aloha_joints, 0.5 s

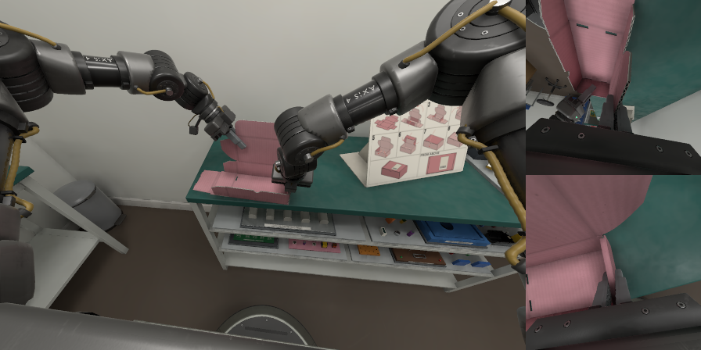R joints 119 -3 -123 111 -59 -7 24, 523 -39 43, 43 -3 -90, -7 -100 0, 8. L joints 118 31 -126 88 -26 43 76, 597 126 143, -3 -64 -77, 100 -6 1, 2. Torso joints 587. Base. Head 6 46. Camera 128 8 485, 70 7 -71, 11 -99 0
[2.056, 0.533, -2.202, 1.539, -0.459, 0.744, 1.323, 0.02, 2.082, -0.046, -2.141, 1.940, -1.033, -0.119, 0.420, 0.08, 0.587, 0.000, 0.000, 0.000, 0.107, 0.796]

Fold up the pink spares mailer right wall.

[2.042, 0.527, -2.203, 1.521, -0.458, 0.759, 1.323, 0.28, 2.050, -0.054, -2.156, 1.920, -1.027, -0.137, 0.416, 0.00, 0.585, 0.000, 0.000, 0.000, 0.107, 0.795]
